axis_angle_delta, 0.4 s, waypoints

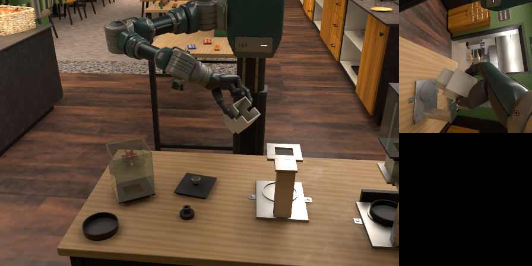R 447 3 269, 26 59 -76, -82 55 15, 56, tips 16 12 124, 24 83 125, 7 83 125, -10 43 56, -22 42 51. Base. Camera 1563 112 749, -88 -18 -45, -19 98 -2

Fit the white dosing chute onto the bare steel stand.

position: 3.3 3.7 4.0; rotation: 0.80 -0.27 0.53 26.6; gripper: 4.1; thumb: 0.2 3.2 -0.7; index: -0.1 -1.7 -0.2; middle: -0.1 -1.8 -0.4; ring: 0.0 0.0 0.0; little: 0.1 0.0 0.1
base: 0.0 0.0 0.0
